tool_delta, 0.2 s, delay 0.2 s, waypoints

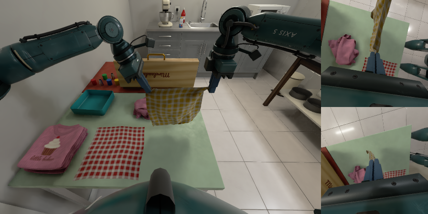R 190 266 384, 0 100 0, -1 0 -100, 2. L -49 267 387, 43 90 0, -1 0 -100, 2. Base. Head 0 43. Camera 1349, 0 68 73, 100 0 0

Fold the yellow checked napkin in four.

R500515532500500500501 L485515529500500500502 B500500500
